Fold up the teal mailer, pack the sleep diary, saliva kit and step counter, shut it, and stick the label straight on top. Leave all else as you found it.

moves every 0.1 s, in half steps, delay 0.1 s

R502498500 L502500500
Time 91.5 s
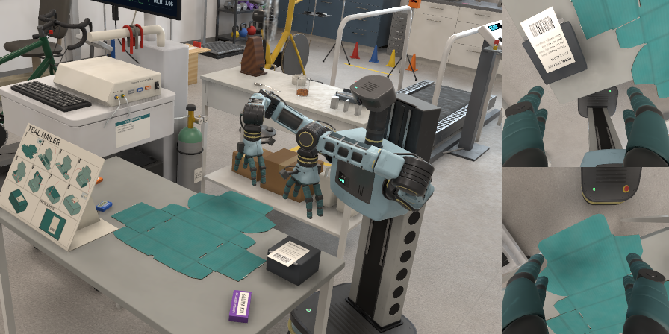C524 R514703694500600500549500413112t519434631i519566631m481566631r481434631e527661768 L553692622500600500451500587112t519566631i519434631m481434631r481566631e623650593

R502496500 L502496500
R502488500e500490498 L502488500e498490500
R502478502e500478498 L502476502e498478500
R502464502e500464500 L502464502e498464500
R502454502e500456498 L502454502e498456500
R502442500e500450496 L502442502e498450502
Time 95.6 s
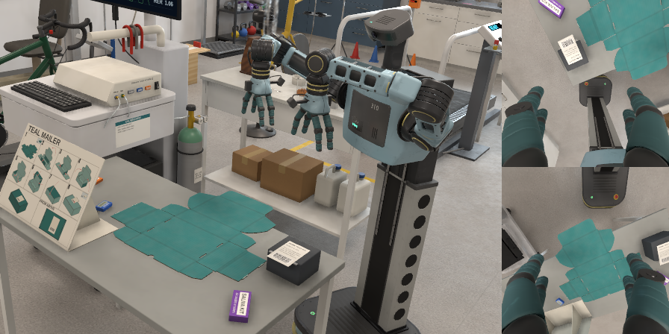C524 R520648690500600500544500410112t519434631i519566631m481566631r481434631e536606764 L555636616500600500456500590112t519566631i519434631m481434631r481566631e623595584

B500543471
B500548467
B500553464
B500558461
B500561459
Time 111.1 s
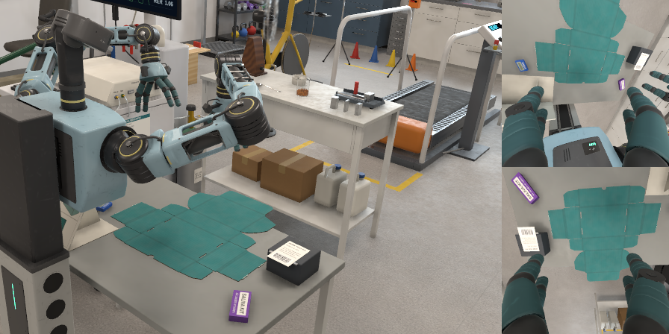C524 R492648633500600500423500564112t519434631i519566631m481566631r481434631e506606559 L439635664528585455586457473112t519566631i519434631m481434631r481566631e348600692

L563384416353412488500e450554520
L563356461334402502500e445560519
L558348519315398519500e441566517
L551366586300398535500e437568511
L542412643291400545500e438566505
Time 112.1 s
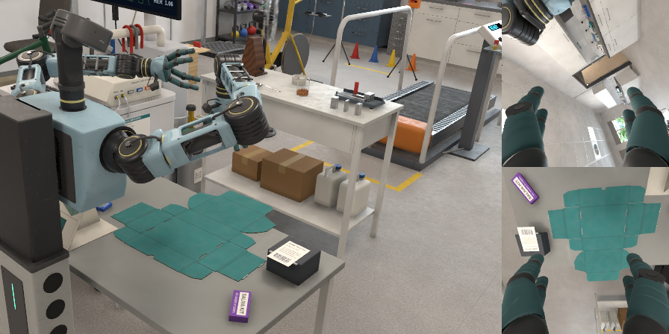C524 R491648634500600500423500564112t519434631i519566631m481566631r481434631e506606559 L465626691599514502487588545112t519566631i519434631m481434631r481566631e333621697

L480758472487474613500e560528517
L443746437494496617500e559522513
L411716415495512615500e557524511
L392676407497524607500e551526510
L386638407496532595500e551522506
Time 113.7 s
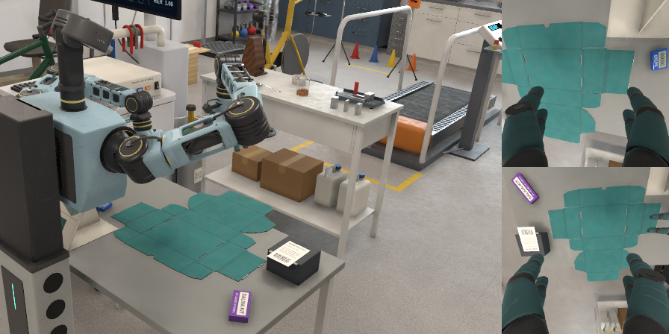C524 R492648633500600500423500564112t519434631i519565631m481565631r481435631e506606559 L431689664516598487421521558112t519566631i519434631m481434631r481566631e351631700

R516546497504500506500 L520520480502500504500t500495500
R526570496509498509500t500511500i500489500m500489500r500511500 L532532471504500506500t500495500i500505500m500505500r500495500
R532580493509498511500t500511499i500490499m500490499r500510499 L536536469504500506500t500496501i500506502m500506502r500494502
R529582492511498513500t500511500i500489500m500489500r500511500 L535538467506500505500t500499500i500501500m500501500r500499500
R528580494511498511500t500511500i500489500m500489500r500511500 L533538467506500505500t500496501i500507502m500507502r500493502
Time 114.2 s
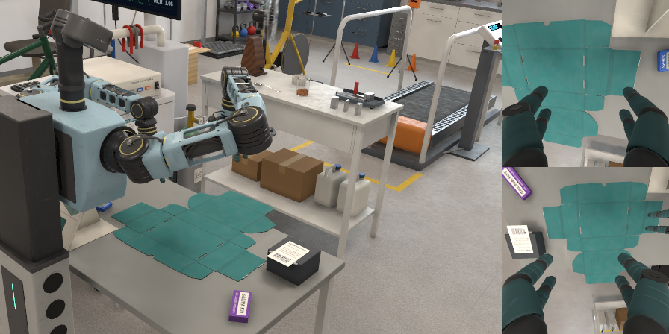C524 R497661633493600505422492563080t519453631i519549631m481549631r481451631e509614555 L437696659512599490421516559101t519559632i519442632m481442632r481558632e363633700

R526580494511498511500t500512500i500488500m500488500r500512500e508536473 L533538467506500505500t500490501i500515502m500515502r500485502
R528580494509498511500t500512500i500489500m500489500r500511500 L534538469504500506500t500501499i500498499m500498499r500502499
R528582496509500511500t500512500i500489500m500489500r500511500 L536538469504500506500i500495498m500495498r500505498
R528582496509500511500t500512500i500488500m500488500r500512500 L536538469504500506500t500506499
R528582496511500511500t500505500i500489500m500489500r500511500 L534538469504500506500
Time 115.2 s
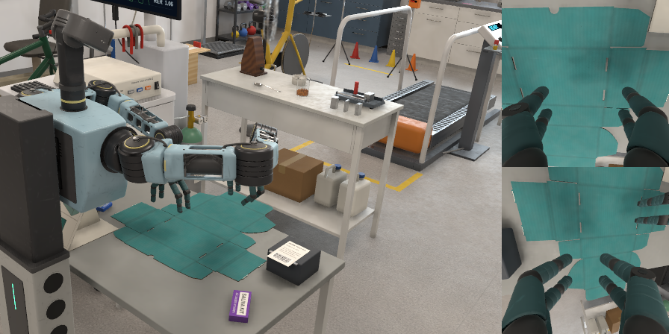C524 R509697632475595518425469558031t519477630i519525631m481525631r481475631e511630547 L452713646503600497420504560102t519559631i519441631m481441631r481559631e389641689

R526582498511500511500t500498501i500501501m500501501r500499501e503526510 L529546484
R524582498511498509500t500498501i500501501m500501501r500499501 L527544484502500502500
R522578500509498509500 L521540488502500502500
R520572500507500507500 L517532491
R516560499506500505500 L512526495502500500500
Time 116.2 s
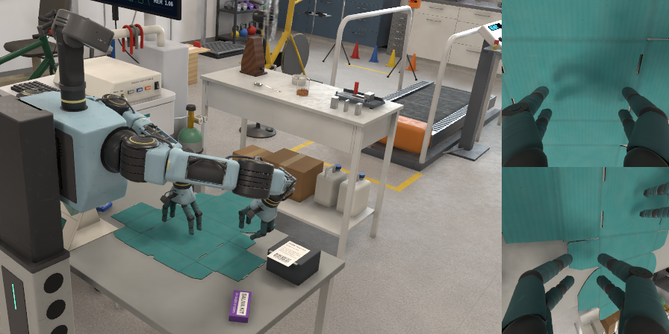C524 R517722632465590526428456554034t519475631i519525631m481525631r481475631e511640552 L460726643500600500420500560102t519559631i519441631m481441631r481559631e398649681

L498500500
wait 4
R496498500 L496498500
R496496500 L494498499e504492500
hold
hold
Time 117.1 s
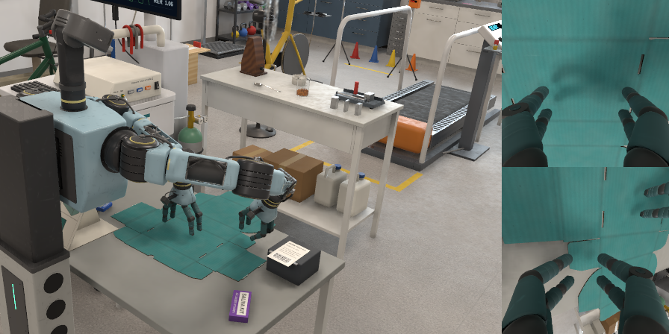C524 R516722632465590526428456554034t519475631i519525631m481525631r481475631e511640552 L460726643500600500420501560102t519559631i519441631m481441631r481559631e398648681

R496498498
L498498500
Lt500502500i500498500m500498500r500502500
R496514500 L498516500
R492536503 L498538500502500502500
R490548503e500514524 L498548500
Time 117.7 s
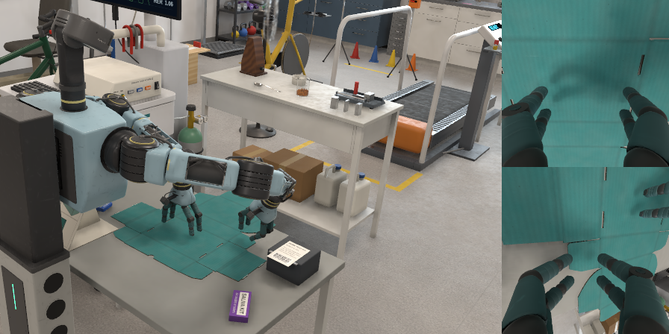C524 R516726632465590526428456554034t519475631i519525631m481525631r481475631e511641553 L460730643500600500420500560106t519561631i519439631m481439631r481561631e398649680

R492546503e498516520 L498540500
R490530505e500512520 L498528500
R485514509 L496518500
R481506512 L496518500500500500500
R483502511 Lm500501500r500499500
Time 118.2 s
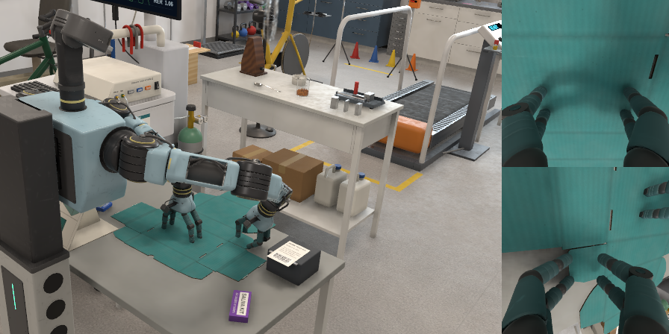C524 R514731633465590526428457554035t519474631i519525631m481525631r481474631e511643556 L460733643500600500420500560107t518561631i519439631m481439631r481562631e399651679

R487502509 Li500501500
R489500507 Lt500499500
R489496507t500503500 Li500501501r500498501
R491494507t500503499i500497499m500497499r500504499 Lt500498501
R490486505t500507499i500492498m500492498r500510498 Lm500501501
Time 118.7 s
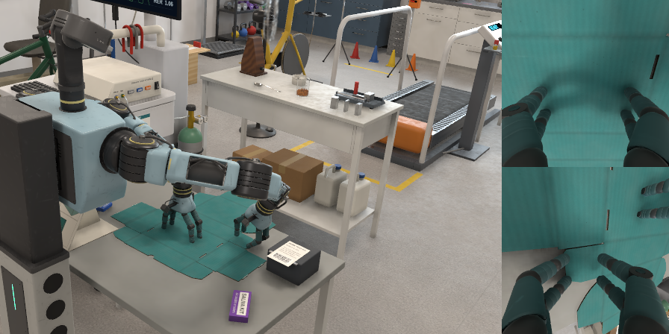C524 R513730634466590526428457554038t519470632i519524631m481524631r481470632e511643556 L460733643500600500420500560107t518562631i519439631m481439631r481562631e398652679

R492478505t500509498i500491497m500491497r500512497 Lt500497501r500497501
R487462507t500509498i500493498m500493498
R479448514
R468440523 Lt500497501
R458440530 Lr500496502
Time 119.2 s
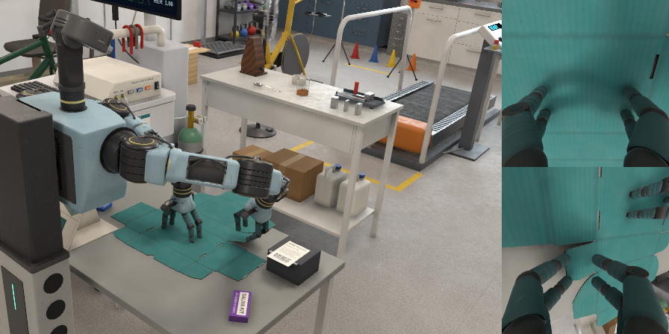C524 R511720635466591525427458554027t518473630i519516629m481516629r481473630e511639554 L460733643500600500420500560107t519562631i519439631m481439631r481562631e398651679

R477460516 Lt500496501
R509488491i500501501m500501501r500508499e499494488
R538528471i500503501m500503501r500504500e499508490 Lm500501501r500496501
R547560464t500497501i500509502m500509502r500495502e498520496 Lt500497501r500496501
R532574475
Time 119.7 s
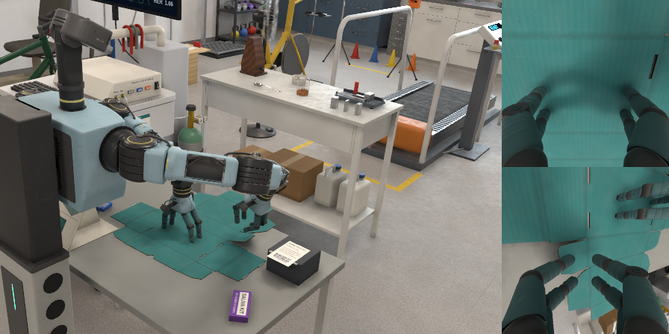C524 R513721633465590526428456554024t519478630i519519630m481519630r481481630e511639553 L460733643500600500420500560107t519561631i519438631m481438631r481561631e398651679

R513566491 Lm500502501
R491540507t500498501 Li500503501
R473516518r500498500 Lm500502501
R470488523 Lt500497502
R472466522 L498518500i500503501r500495502
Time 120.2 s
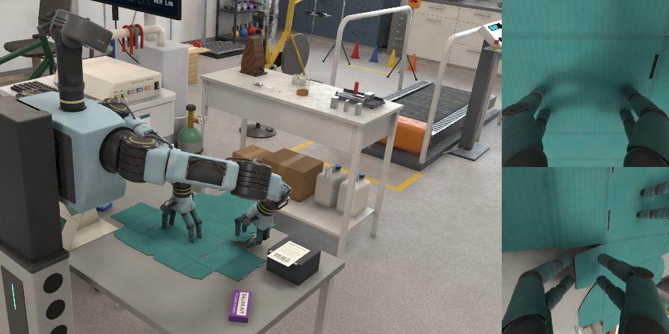C524 R512729634465590526428456554034t519474631i519525631m481525631r481475631e511643556 L460733643500600500420500560107t519561631i519438631m481438631r481561631e398651679

R470448523 Lm500503501
R464440527e502470500 Li500503501
R453446536e503472514 Lt500497501r500496501
R445456543 Lt500496501i500506502m500506502r500493502
R438476547r500501500 Lt500493502i500512503m500511503r500488503
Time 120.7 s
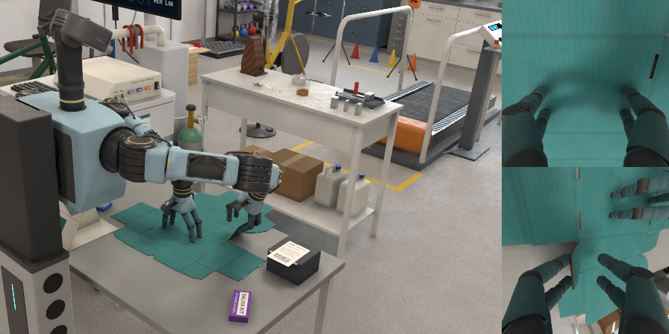C524 R504719640465590526428457554035t519474631i519525631m481525631r481474631e512638557 L460733643500600500420500560107t519562631i519439631m481439631r481561631e399652679

R434490550t500501499 Lm500512503
R434512548
R438530545 Lm500511502
R447548541t500501500
R457560534e490522547
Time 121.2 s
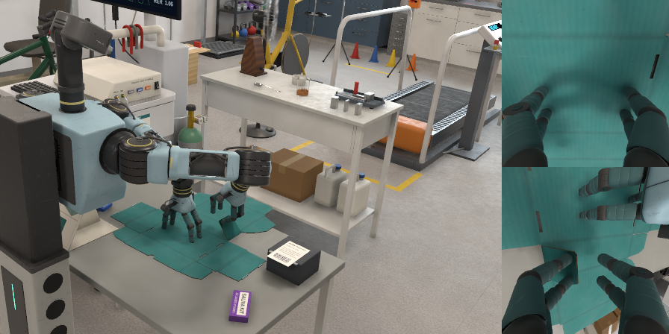C524 R490723651465590526428457554034t519475631i519525631m481525631r481474631e511639567 L460733643500600500420500560106t519562631i519440631m481441631r481561631e399652679

R472534520 L496510502
R489488509 L496498500i500510502m500509502r500489502
R504446498r500502499 L496488500t500494501r500490502
R511426491 L496478500i500507501
R520434480491500487500r500501500 L496476500i500501500m500501500r500499500
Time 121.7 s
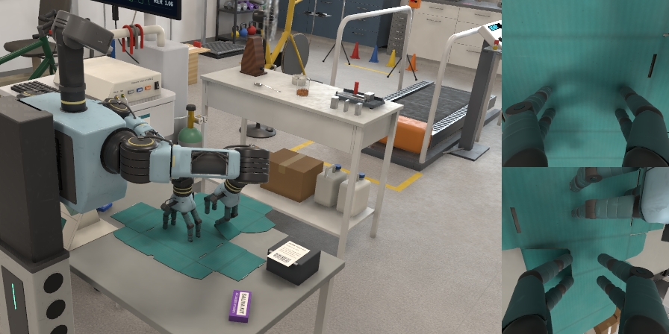C524 R489717652465590526428457554034t519475631i519525631m481525631r481476630e511638568 L460731643500600500420500560091t519555633i519448633m481448633r481552633e398651679

R534454469477500470500 L496480498t500505498i500491498m500491498r500509498
R545472462466500455500r500499500e494442527 L498488498r500509498
R553482459462500449500r500499500 Lt500505499
R557508457466500455500
R555544459475500468500
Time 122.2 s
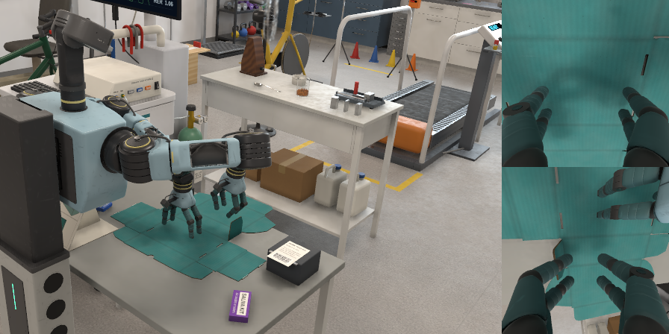C524 R499713644492599507420489559034t519475631i519525631m481525631r481475631e510627571 L460729643500600500420500560105t519561631i519440631m481440631r481560632e398649680

R542566468484500481500
R520568480 L498500500
R505550492
R498530498
hold
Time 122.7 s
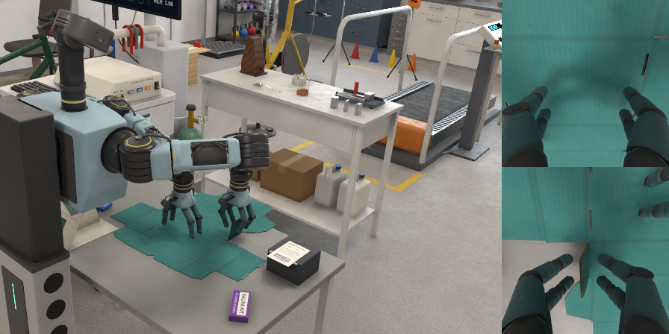C524 R504725640500600500420500560034t519475631i519525631m481525631r481475631e509632574 L460729643500600500420500560106t519561631i519439631m481439631r481560631e398649680

hold
hold
R498500502t500502500i500498500m500498500r500502500 L496492528496500494500t500498500i500502500m500502500r500498500
R496500502t500504500i500496500m500496500r500504500 L497484556493502491500t500489500i500512500m500512500r500489500
Rt500504500e497494510 L496476579491502487500t500489500
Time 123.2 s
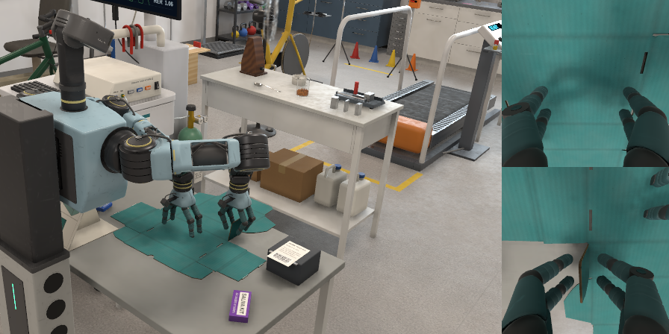C524 R504726640500600500420500560031t519477631i519524631m481524631r481476631e509632574 L460728647502600498420503560100t519558632i519442631m481442631r481558632e395649683

Rt500504500i500496500m500496500r500504500 L495476585489502487500t500489500i500511500m500511500r500489500
R496498500t500504500i500496500m500496500r500504500 L495476585489502485500t500489500i500511500m500511500r500490500
Rt500504500i500496500m500496500r500504500 L495478585489502485500t500489500i500511500m500511500r500489500
Rt500504500i500496500m500496500r500504500 L495480585489502485500t500489500i500511500m500511500r500489500
Rt500504500i500496500m500496500r500504500 L495484587489502487500t500489500i500511500m500511500r500490500e452496526
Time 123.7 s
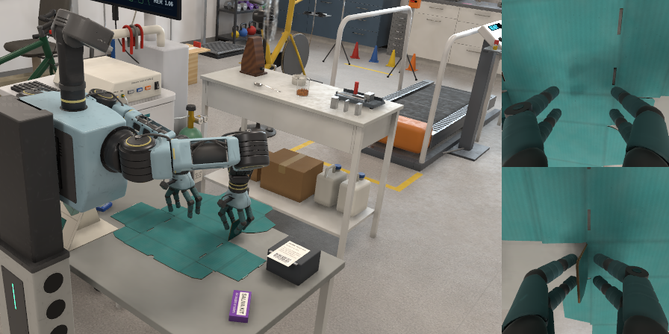C524 R504726641500600500420500560019t519483631i519518631m481518631r481482631e509631575 L460723665513599490422516560065t519540631i519459631m481459631r481542632e382647692

Rt500504500i500496500m500496500r500504500 L495490587489502487500t500489500i500511500m500511500r500489500e455502520
Rt500504500i500496500m500496500r500504500 L497494587489502485500t500488500i500512500m500512500r500489500e461506515
Rt500504500i500496500m500496500r500504500 L497498587489502485500t500495500i500506500m500506500r500489500e463512511
R502500504t500504500i500496500m500496500r500504500 L497498589491502485500t500495500i500506500m500506500r500494500e469512509
R520498522t500504500i500496500m500496500r500504500 L495500587491502485500t500498499i500503499m500502499r500498499e474514506
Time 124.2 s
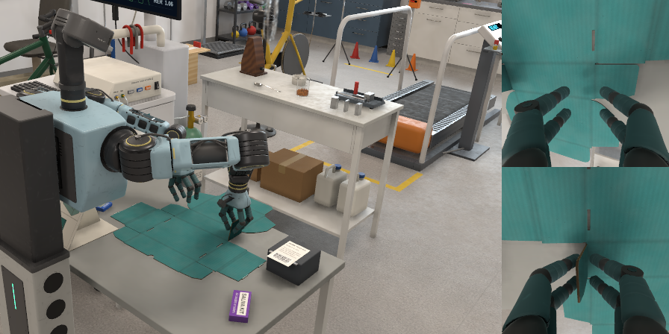C524 R504726641500600500420500560008t519488631i519513631m481513631r481487631e509631575 L460722684523596481426530560040t519528632i519471632m481471632r481528632e373648695

R540496545t500504500i500501500m500501500r500499500 L495502587491502485500t500494498i500508498m500508498r500494498
R551498562500504500500t500504500 L496504579491500487500t500499500i500502500m500502500r500498500
R552500566500508500500t500504500 L496504571491500489500i500501500m500501500r500499500
R543500555t500501499i500497499m500497499r500502499 L497502556493500491500
R532500542502506498500t500506496i500487495m500487495r500513495 L495500543495502492500t500501500
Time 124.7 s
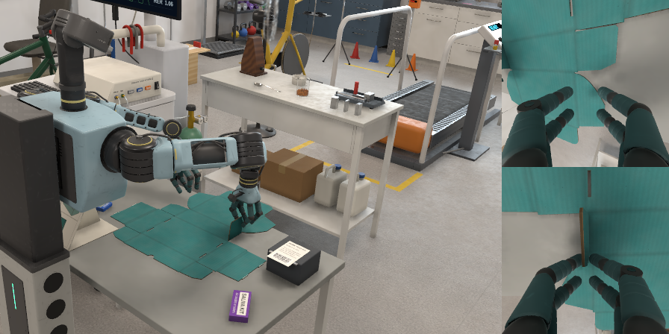C524 R514726654499600499422500562002t518494630i519512630m481512630r481487630e506636585 L459723702532591473430541558034t519525631i519475631m481475631r481525631e370652695

R518498525502504498500t500513493i500476489m500476489r500524489 L498498526498500494500
R511500513t500517490i500472483m500472483r500529483 L499498514498500496500
Rt500500502i500500502m500501503r500499503
Rm500502503r500498503 L498500502
Rt500499502i500501502
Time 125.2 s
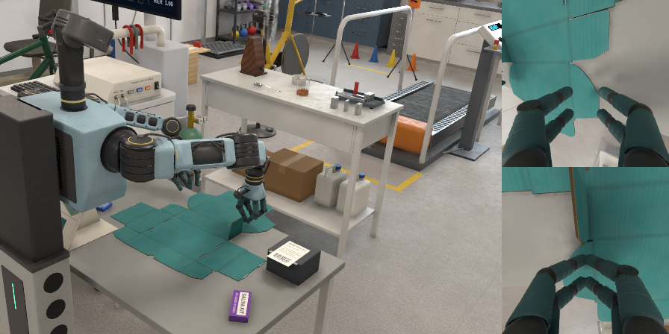C524 R517726656500600500423500564000t518495631i519509631m481507631r481492631e504638588 L459722705534590472431544557035t519526631i519475631m481474631r481526631e371653695

Ri500497501m500498501r500502501
Rt500505497i500491496m500491496r500509496
R498498498t500513492i500479488m500480488r500520488
Rt500516491i500477486m500477486r500522486
Rt500508496i500488493m500488493r500512493 L500498496
Rt500501500i500498499m500498499r500502499
Ri500499499m500499499r500501499
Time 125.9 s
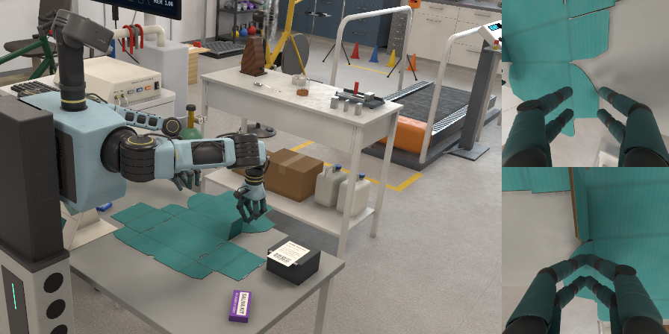C524 R517726656500600500423500564000t518495630i519507631m481506630r481494630e504638588 L459722704534590472431544557035t519526631i519475631m481474631r481526631e371653695

R500498496t500501500
Rt500501499
Ri500497498
hold
Rt500499500i500499499m500499499r500501499
Rt500492501i500506500m500507500r500494500
Rt500484501i500513501m500515501r500486501
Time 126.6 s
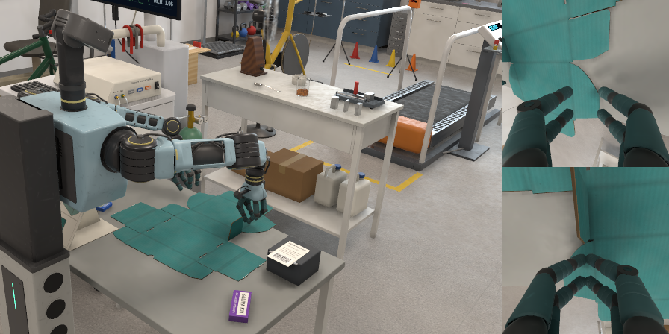C524 R517726656500600500423500564000t518494630i519508630m481507630r481493630e504637588 L459722704534590472431544557035t519526631i519475631m481474631r481526631e371653695

Rt500483501i500515501m500516501r500484501
Rt500489500r500488501
Ri500506500m500506500
Ri500502500r500498500
hold
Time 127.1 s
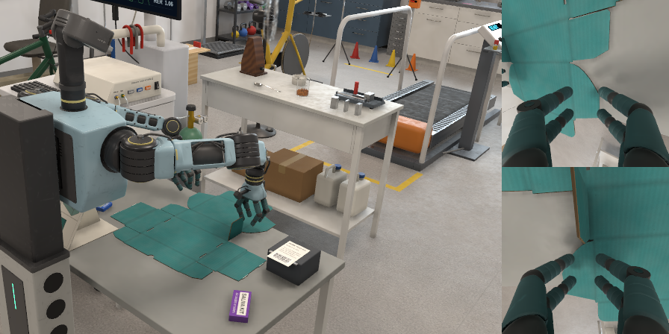C524 R517726656500600500423500564030t519477631i519523631m481523631r481477631e504637588 L459722704534590472431544557035t519526631i519475631m481474631r481526631e371653695

hold
Rt500501500
Ri500499500m500499500r500501500
hold
R491498491
R478498474500498500500
R464498457500496500500e515478469
R458500447500496500500
R457500445500494500500
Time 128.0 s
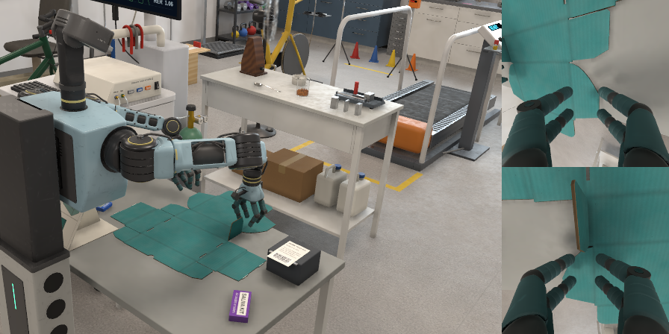C524 R513726652500600500422500563028t519478631i519522631m481522631r481478631e507634583 L459722704534590472431544557035t519526631i519475631m481474631r481526631e371652695

R458500447
R462498453500494502500
R467498461
R478498474
R487498485
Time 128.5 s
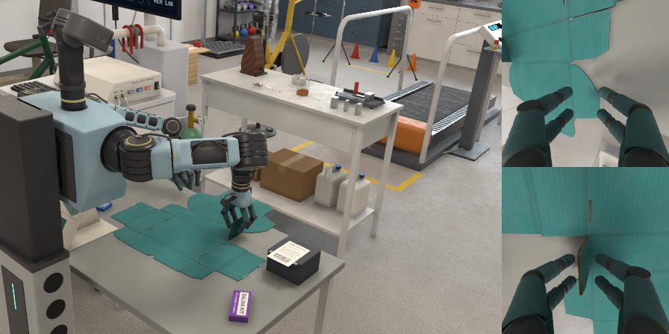C524 R505726641500600501420500560028t519478631i519522631m481522631r481478631e509632575 L459722704534590472431544557035t519526631i519475631m481474631r481526631e371652695

hold
hold
hold
Rt500505500i500495500m500495500r500505500
hold
Ri500495500m500495500r500505500
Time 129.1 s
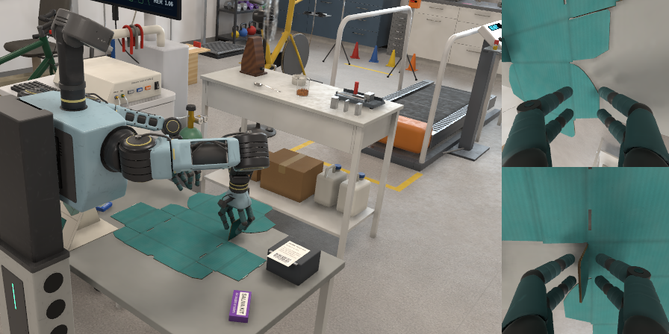C524 R504726641500600500420500560024t519480631i519520631m481520631r481480631e509632574 L459722704534590472431544557035t519526631i519475631m481474631r481526631e371652695

Rt500505500i500495500m500495500r500505500
Rt500505500i500495500m500495500r500505500
Ri500495500m500495500r500505500
Rt500505500i500495500m500495500r500505500
Rt500505500i500495500m500495500r500505500
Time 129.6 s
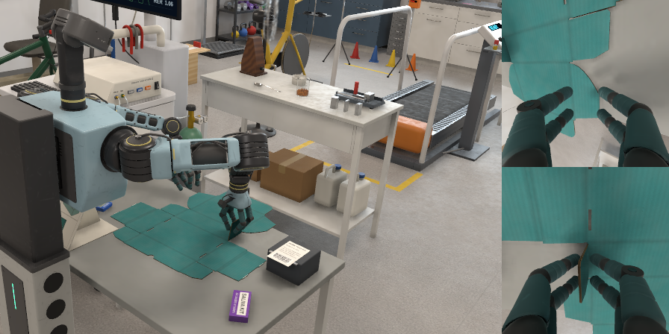C524 R504726641500600500420500560010t519487631i519513631m481513631r481487631e509632574 L459722704534590472431544557035t519526631i519475631m481474631r481526631e371652695

Ri500495500m500495500r500505500
Rt500505500i500495500m500495500r500505500
Rt500505500i500495500m500495500r500505500
Rt500501499i500498499m500498499r500502499
Rt500507496i500487494m500487494r500512494
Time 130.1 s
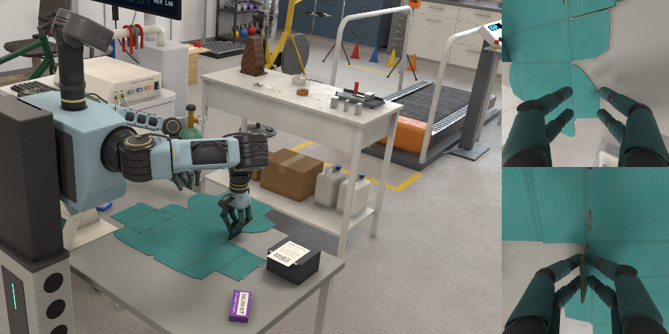C524 R504725641500600500420500560000t518492632i519508632m481509632r481492632e509632574 L459722704534590472431544557035t519526631i519475631m481474631r481526631e371652695

Rt500515491i500476485m500476485r500523486
Rt500520488i500470480m500470480r500529480
Rt500518489i500472481m500472481
Rt500518490r500528482
hold
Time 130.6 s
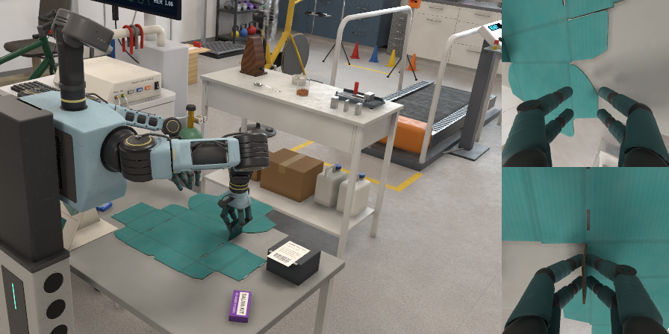C524 R504726641500600500420500560000t518494630i519506630m481507630r481494630e509632574 L459722704534590472431544557035t519526631i519475631m481474631r481526631e371652695

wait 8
R513498515
R529498530
R540498543500502500500
R542498547500504498500e486510547
R540498549500506498500
R538498549500506498500
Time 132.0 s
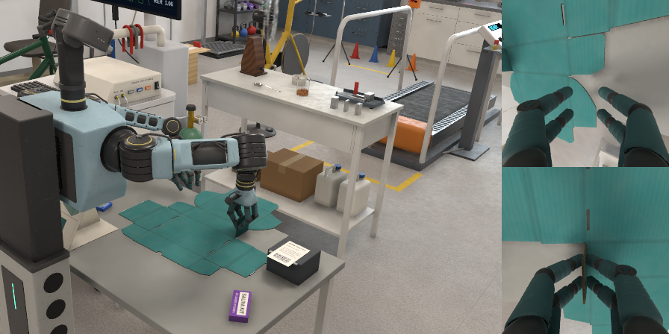C524 R512726649500600500421500561000t518494630i519506630m481507630r481494630e507634582 L459722704534590472431544557035t519526631i519475631m481474631r481526631e371653695

R529498540500506500500
R520498528
R513500515502504498500
R507498509
R502498504
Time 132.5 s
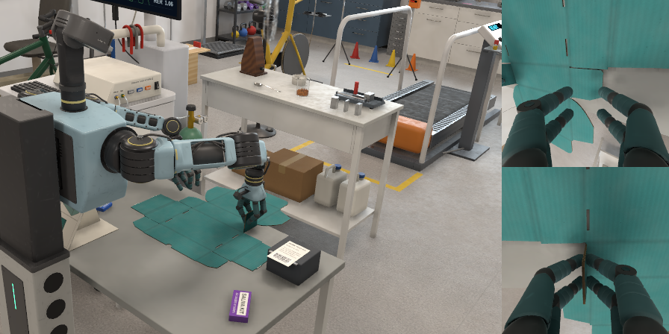C524 R517726655500600500423500563000t518494630i519506630m481507630r481494630e504637587 L459722704534590472431544557035t519526631i519475631m481474631r481526631e371653695

hold
R500498498500500500500
hold
R498498498
Rt500513493i500478487m500478487r500522487
Rt500505498i500492496m500492496r500508496
Rt500499500i500501500m500501500r500499500
Rt500497500i500503500m500503500r500497500
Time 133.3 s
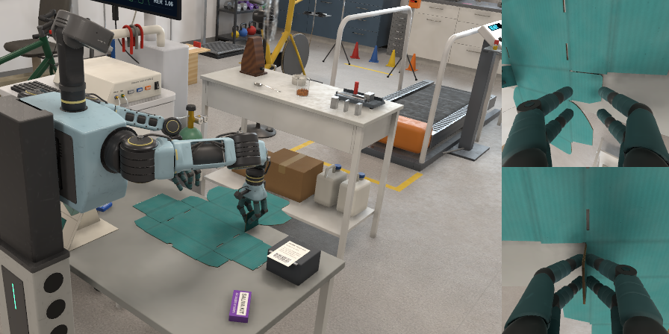C524 R517726656500600500423500564000t518493630i519508631m481508631r481493630e504637588 L459722704534590472431544557035t519526631i519475631m481474631r481526631e371653695

Rt500495500i500505500m500505500r500495500
Rt500482500i500518500m500518500r500482500
Rt500471501i500529500m500529500r500471500
Rt500466501i500537500m500537500r500463500
Rt500467501i500538500m500537500r500462500
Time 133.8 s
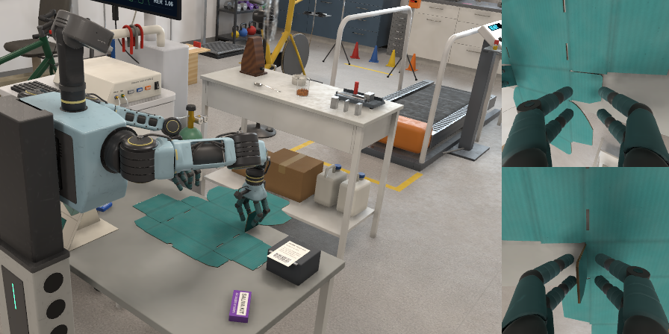C524 R517726656500600500423500564061t518460632i519538632m481538632r481462632e504637588 L459722704534590472431544557035t519526631i519475631m481474631r481526631e371653695

Rt500476500
hold
Rt500494499
hold
hold
R498496498m500501500
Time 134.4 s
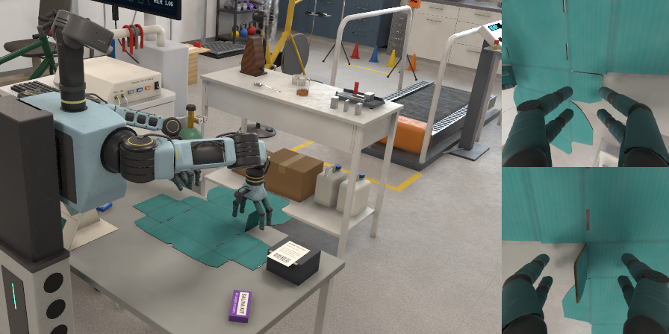C524 R517726656500600500423500564101t518441631i519559631m481558631r481441631e504637588 L459722704534590472431544557035t519526631i519475631m481474631r481526631e371653695

R498492498
R498484498
R492448497
R480416496
R443422493e506446481
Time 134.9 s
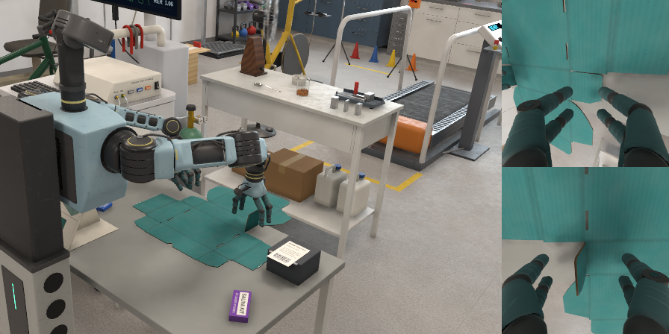C524 R515716656500600500423500564102t518441631i519559631m481559631r481441631e505633585 L459722704534590472431544557035t519526631i519475631m481474631r481526631e371653695

R407454488
R380490484
R372516485
R384550486
R403576488
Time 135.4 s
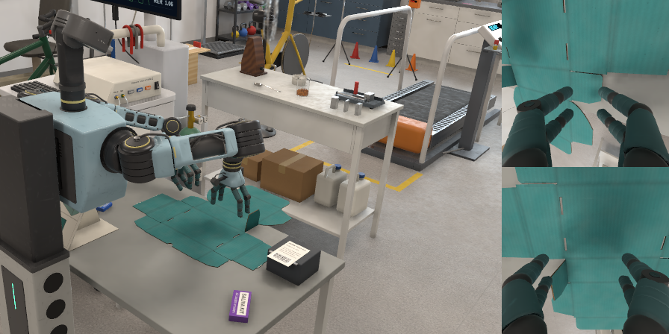C524 R491718653501600500423501564102t518441631i519559631m481559631r481441631e505628585 L459722704534590472431544557035t519526631i519475631m481474631r481526631e371653695

R431578490e487532531
R453564492500498502500e488530527
R473540494e490518521
R486522495e495512510
hold
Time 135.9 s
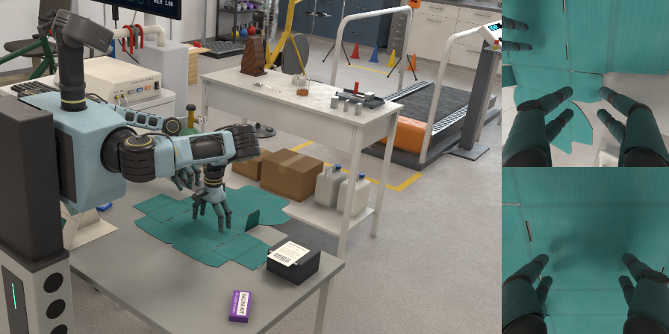C524 R483729652500600500423500563102t518441631i519559631m481559631r481441631e503633590 L459722704534590472431544557035t519526631i519475631m481474631r481526631e371653695

R498502498
hold
hold
Le508488501
Le514470505
Le521456506
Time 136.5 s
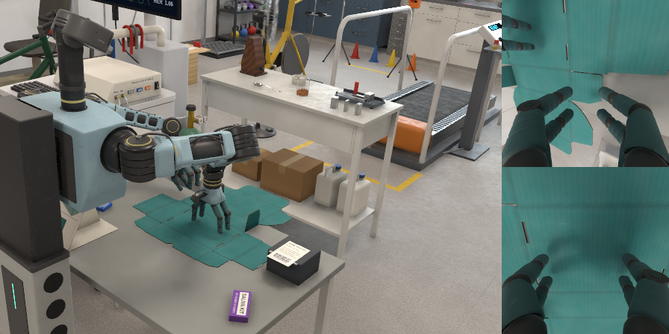C524 R483729652500600500422500563102t518441631i519559631m481559631r481441631e503633590 L459722704534590472431544557035t519526631i519475631m481474631r481526631e371651695

Le522450504
Le522448500
L498498498e528450498
Le530456496
hold
